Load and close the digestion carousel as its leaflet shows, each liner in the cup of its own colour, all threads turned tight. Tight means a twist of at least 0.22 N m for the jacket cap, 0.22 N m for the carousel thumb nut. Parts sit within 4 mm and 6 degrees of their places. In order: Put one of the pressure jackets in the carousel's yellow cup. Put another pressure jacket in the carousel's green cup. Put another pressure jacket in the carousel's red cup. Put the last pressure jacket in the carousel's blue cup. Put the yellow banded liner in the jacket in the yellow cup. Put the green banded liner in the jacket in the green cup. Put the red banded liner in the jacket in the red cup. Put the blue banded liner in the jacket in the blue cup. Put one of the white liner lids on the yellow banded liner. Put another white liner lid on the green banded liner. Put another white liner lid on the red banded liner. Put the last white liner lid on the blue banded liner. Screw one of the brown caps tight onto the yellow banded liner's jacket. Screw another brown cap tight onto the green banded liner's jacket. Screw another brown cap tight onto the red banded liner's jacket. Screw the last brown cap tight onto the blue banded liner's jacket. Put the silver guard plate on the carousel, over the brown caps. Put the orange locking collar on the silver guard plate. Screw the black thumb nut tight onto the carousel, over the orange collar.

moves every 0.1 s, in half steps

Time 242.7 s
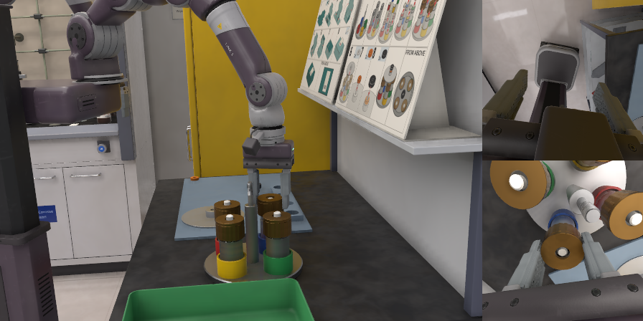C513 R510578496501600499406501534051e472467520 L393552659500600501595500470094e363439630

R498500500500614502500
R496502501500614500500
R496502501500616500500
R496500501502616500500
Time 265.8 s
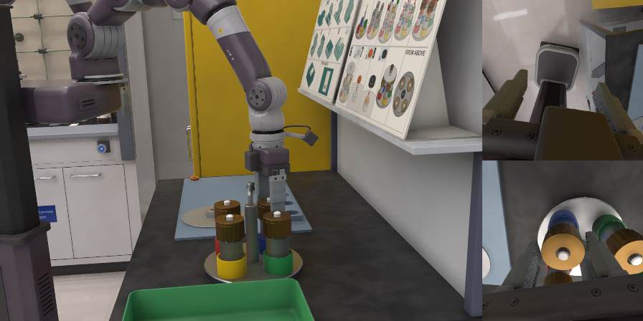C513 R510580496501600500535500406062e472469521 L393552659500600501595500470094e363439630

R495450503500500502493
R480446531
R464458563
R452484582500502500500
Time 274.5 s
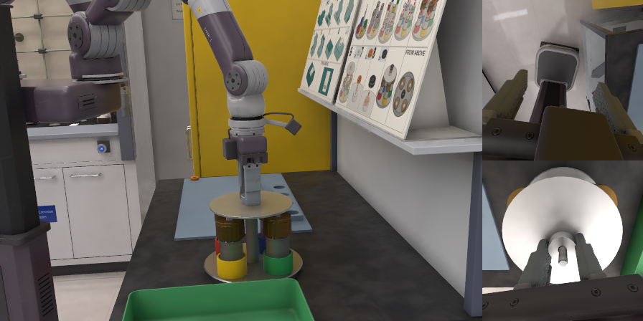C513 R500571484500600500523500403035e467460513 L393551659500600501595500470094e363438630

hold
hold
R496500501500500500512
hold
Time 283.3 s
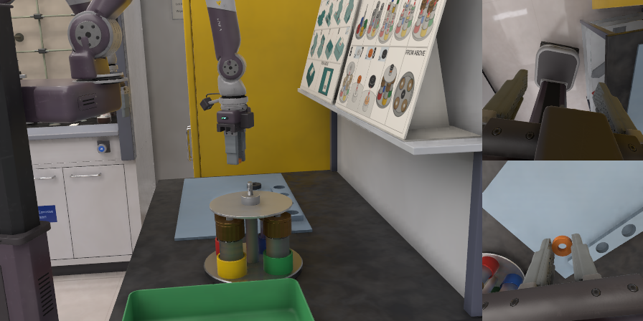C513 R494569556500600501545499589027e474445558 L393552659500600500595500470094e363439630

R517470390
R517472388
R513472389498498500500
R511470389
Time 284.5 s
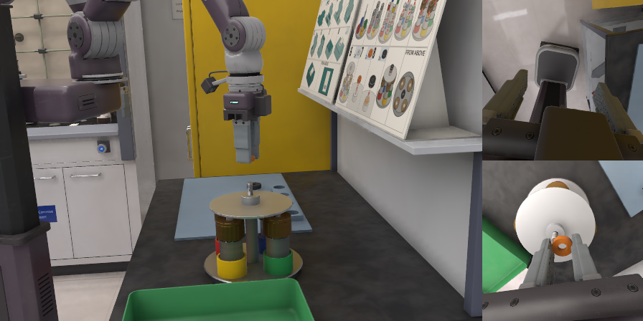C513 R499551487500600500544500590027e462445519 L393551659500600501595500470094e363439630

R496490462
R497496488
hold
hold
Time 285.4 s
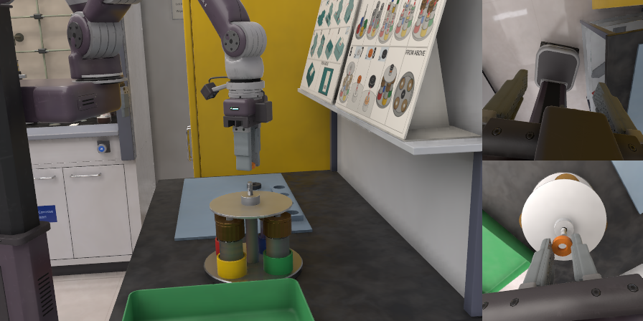C513 R499556484500600500544500590027e463449516 L393552659500600501595500470094e363439630

R500538502
R498532502
R497530503
R498530500
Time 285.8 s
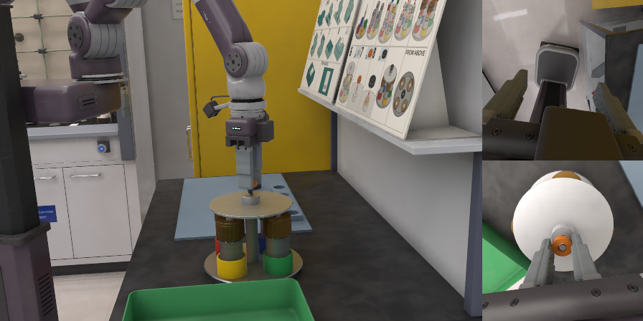C513 R500564484500600500544500590027e465454514 L393552659500600501595500470094e363439630

R498528500
R498516500
hold
hold
hold
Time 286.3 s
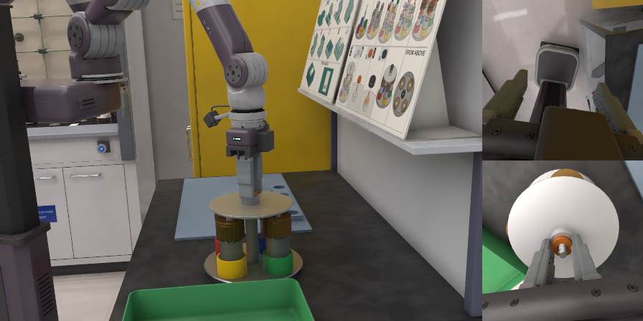C513 R500568484500600500544500590027e466457513 L393552659500600501595500470094e363439630

R498500500500500500513
hold
hold
hold
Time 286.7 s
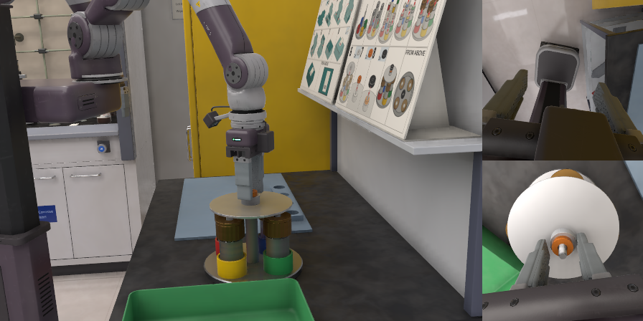C513 R500568484500600500544500590040e466458513 L393552659500600501595500470094e363439630

R498482502500500500521
R497456505
R499444525500494500500
R500450559500484500500
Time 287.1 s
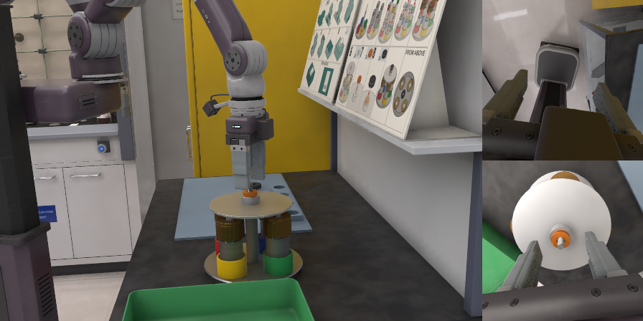C513 R500561486500600500543500590061e464452516 L393551659500600501595500470094e363438630

R500470588502478500500
R501494602502474502500
R503514608500472502500
R503526608500472500500
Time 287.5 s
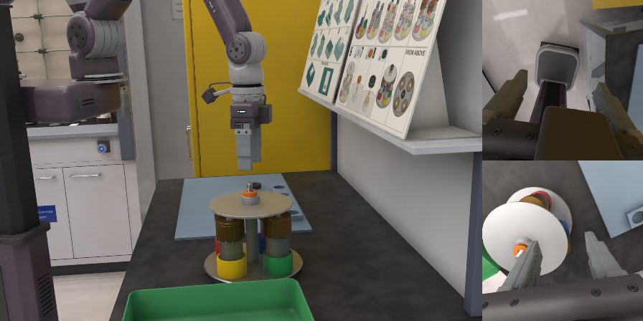C513 R501559507500600499526501597061e467445527 L393552659500600501595500470094e363439630

R502530606502472500500
R502530604502472500500
R500532606502472500500
R500532606502472500500
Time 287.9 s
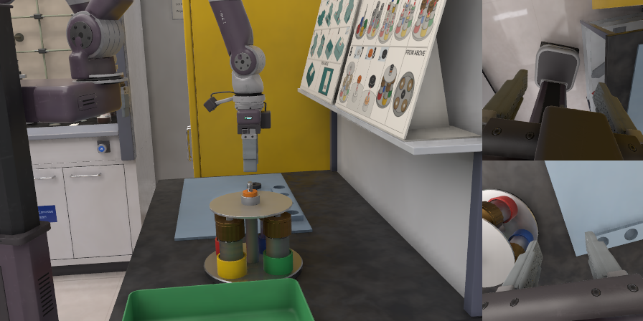C513 R502566530500600499505501600061e472447540 L393552659500600501595500470094e363438630

R502530604502472500500
R502532606502472500500
R502532606502472500500
R502532604502474500500
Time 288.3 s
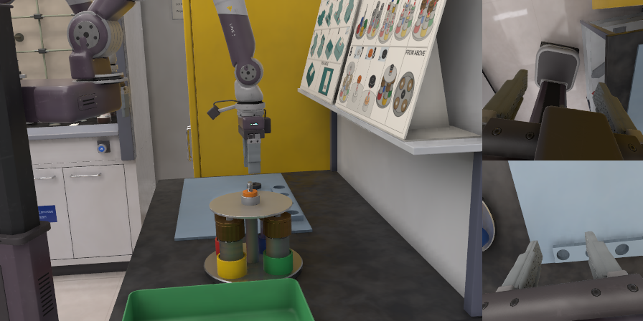C513 R503573552500600499485501599061e478451555 L393552659500600501595500470094e363438630

R500532604502474500500
R502532606502472498500
R502532606502472498500
R502532604502472500500
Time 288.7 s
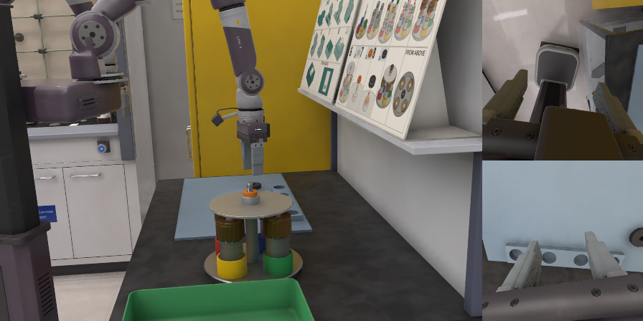C513 R503580575500600499465501594061e480458572 L393552659500600501595500470094e363438630

R502532604502472500500
R502532604502472500500
R502532606504472499500
R502530606504472499500
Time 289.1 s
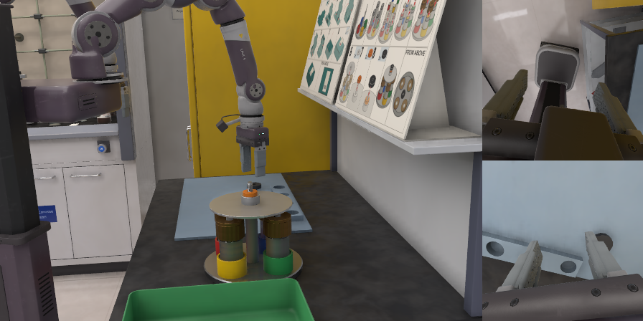C513 R504588598500600499447501585061e479466588 L393552659500600501595500470094e363438630

R502528594502476500500
R502522575502480500500
R500514549502486500500
R501504522
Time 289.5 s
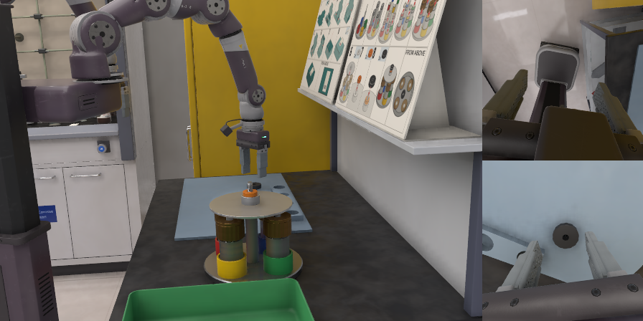C513 R505593614499600499435500576061e477474598 L393552660500600501595500470094e363438630

R499500504
hold
R498498498
R498508498
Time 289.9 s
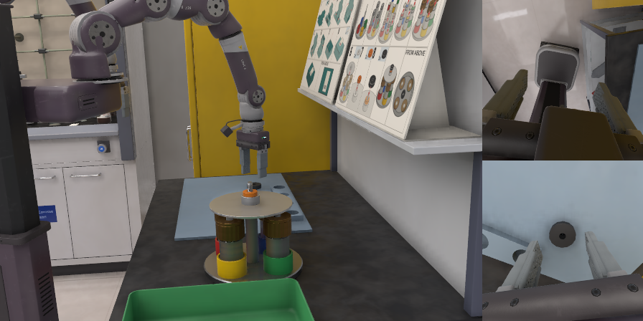C513 R505593615500600500434500576061e477474599 L393552659500600501595500470094e363438630

R498530498502500498500
R497544497
R498544498
R498532498
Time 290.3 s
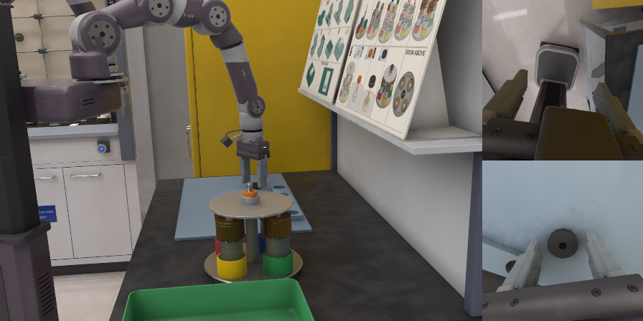C513 R505601615500600500434500575061e478482599 L393552659500600501595500470094e363438630

hold
hold
hold
R498498498500500500460
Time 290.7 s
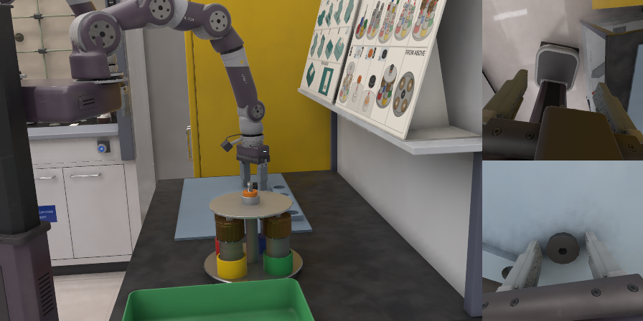C513 R505603615500600500434500576061e478483599 L393552659500600501595500470094e363438630

R498498498500500500460
R498498498500500500460
R498498498500500500490
R498498498500500500490
R498498498500500500490
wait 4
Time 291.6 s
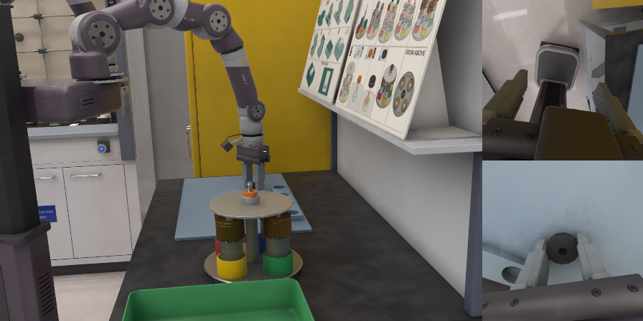C513 R505603615500600500434500575040e478483599 L393552659500600500595500470094e363438630

R499470496
R497442488500496500500
R497434456500486500500
R493442422500476500500
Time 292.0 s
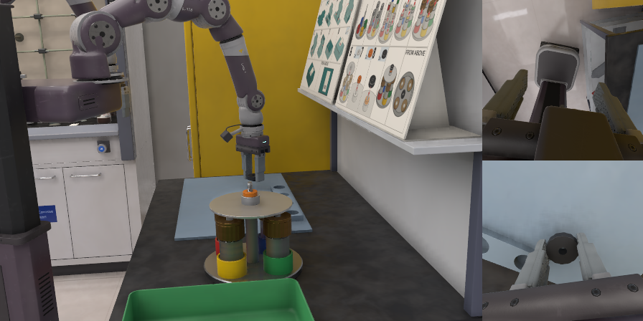C513 R505594611501600501431500572040e478474596 L393552660500600500595500470094e363438630

R493450401500470500500e516442439 Le500502498
R494456395498466500500
R494458395498466500500
R494458395498466500500
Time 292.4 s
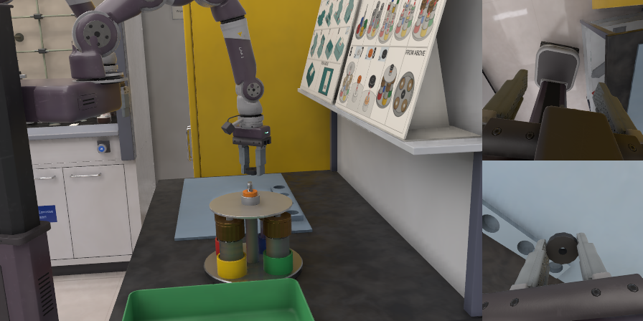C513 R504585589501600501416500554040e481462581 L393552659500600500595500470094e363439629

R492458395498466500500
R492458395498466500500
R494460393498466500500
R494460393498466500500
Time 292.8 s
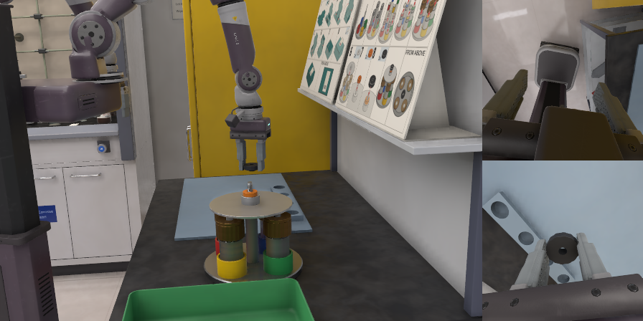C513 R503576567501600501405500531040e479453564 L393552659500600500595500470094e363439630

R494460393498466500500
R494460393498466500500
R494458393500466500500
R494458393500466500500
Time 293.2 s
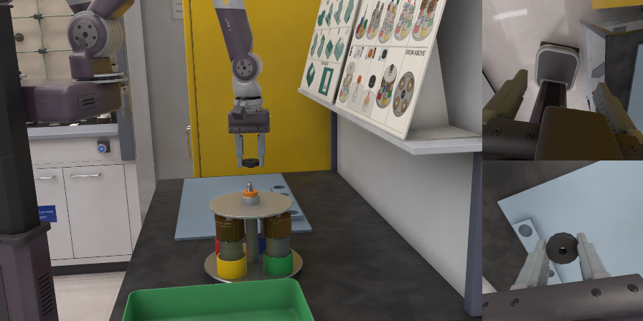C513 R502568544501600501400500506040e475447548 L393552659500600500595500470094e363439630

R495460393498466500500
R495460393498466500500
R496460395498466500500
R494460395498466498500
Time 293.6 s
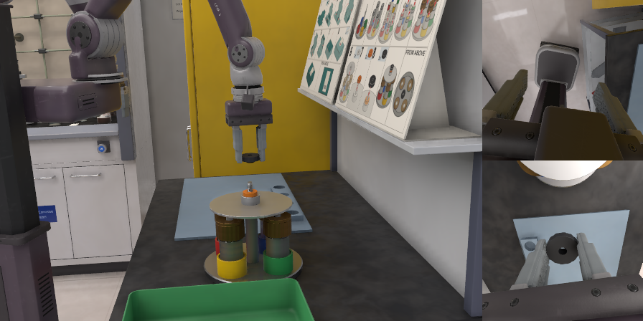C513 R501560521500600501402500481040e468443535 L393552659500600500595500470094e363439630

R494460393498466498500
R494460393498466500500
R495458393498466500500
R494460395498466500500
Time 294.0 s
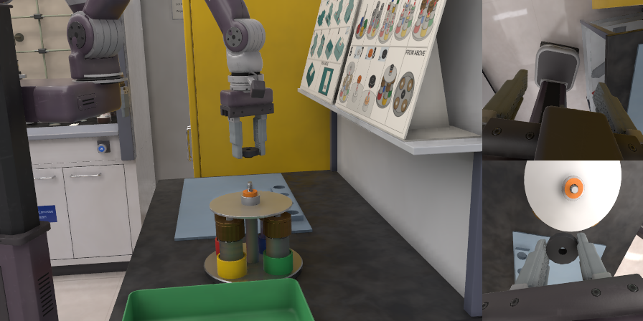C513 R500551498500600501410501457040e462442524 L393552659500600500595500470094e363439630

R495468411500472500500
R496474433500480500500
R496484464498488498500
hold
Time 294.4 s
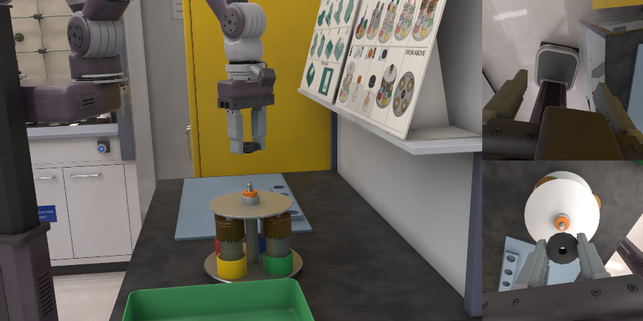C513 R499546484500600501418501443040e460443518 L393551659500600501595500470094e363439630

hold
hold
hold
hold
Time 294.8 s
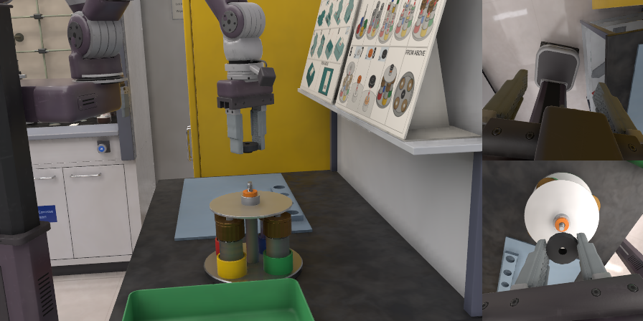C513 R499546484501600500418501443040e460443518 L393552659500600501595500470094e363439630

R500518500
R500538502500500502500
R500550502
R500552502
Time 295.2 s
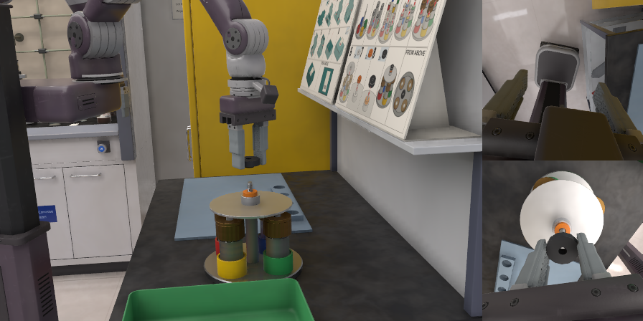C513 R500555484499600501418500443040e462448516 L393551659500600501595500470094e363439630

R498542502
R498526502
R498518502
R498518502
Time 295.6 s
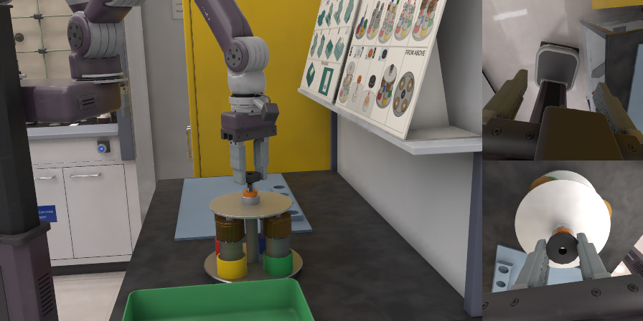C513 R500561484500600501418500443040e464453515 L393551659500600501595500470094e362439630

R498518500
R498516500
R498508500
hold
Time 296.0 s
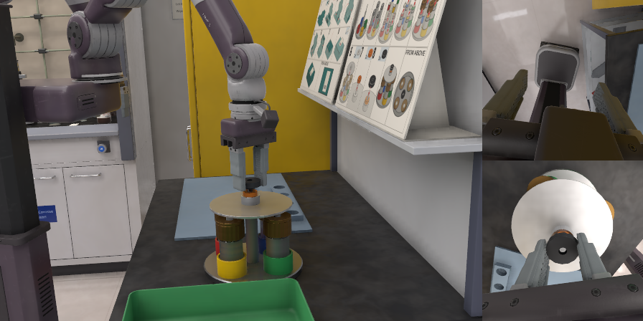C513 R500564484499600501418500443040e465455514 L393552659501600501595500470094e363439630

hold
R500502500498534498500
R498502500498570498500
R498502500500594500500
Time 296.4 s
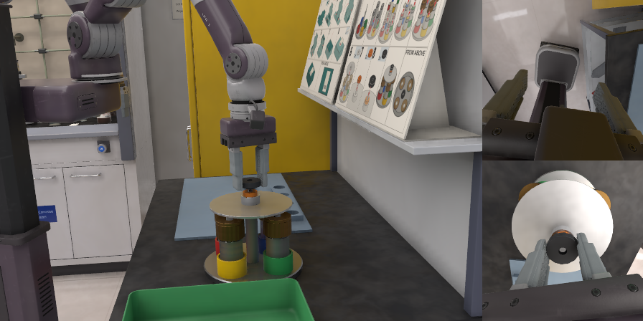C513 R500564484500600500404500474040e465455514 L393552659500600501595500470094e363439630

R498502500500608500500
R498502500500614500500
R498502500500616500500
R498502500498616500500
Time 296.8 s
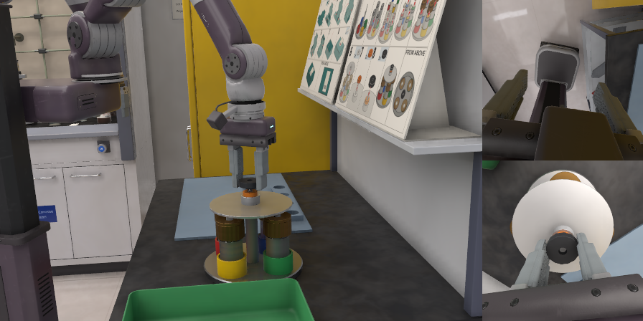C513 R500564484500600500416500555040e465455514 L393552659500600501595500470094e363439630

R498502502500616502500
R498502502500616500500
R498502502500616500500
R498502502500616502500
